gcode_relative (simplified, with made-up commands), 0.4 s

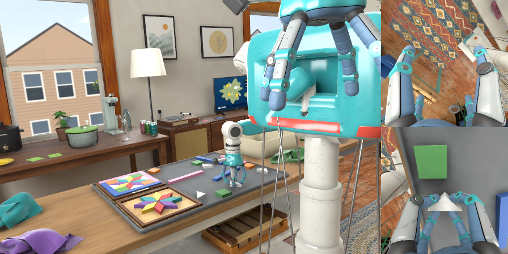R 12 -343 34, 0 0 -100, -78 -63 -1, 26, tips 0 -21 123, 21 0 123, 0 19 122, -19 0 122. L 497 292 448, 0 1 -100, -1 -100 -1, 126, tips 0 73 123, 73 0 123, 0 -73 123, -73 0 123. Base. Camera 804 466 479, -58 -79 -18, -80 60 -7

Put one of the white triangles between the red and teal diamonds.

T1 G91 G1 X38.0 Y-13.4 Z25.0 A-0.1 B-2.3 C0.2 S11.5
T1 M100 (middle) 0.0 1.1 -0.5
T1 M100 (ring) -2.0 0.0 1.5
